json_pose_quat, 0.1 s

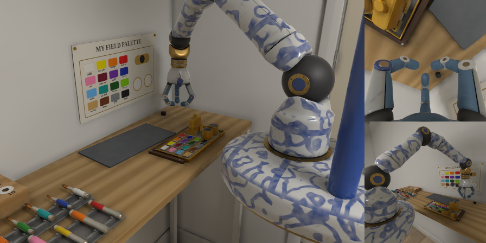R 552 -219 75, 4 0 -100, 99 10 4, 26, tips 0 -22 131, 18 10 131, -18 10 131. Base. Camera -77 761 474, 49 -79 -37, -85 -53 1
{"arm": {"position": [0.552, -0.219, 0.075], "rotation": [0.014, 0.669, 0.743, 0.012], "gripper": 0.026, "thumb": [0.000, -0.022, 0.131], "index": [0.018, 0.010, 0.131], "middle": [-0.018, 0.010, 0.131]}, "base": [0.000, 0.000, 0.000]}

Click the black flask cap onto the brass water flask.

{"arm": {"position": [0.600, -0.240, 0.062], "rotation": [0.023, 0.650, 0.760, 0.015], "gripper": 0.025, "thumb": [0.000, -0.021, 0.132], "index": [0.019, 0.010, 0.132], "middle": [-0.019, 0.011, 0.132]}}
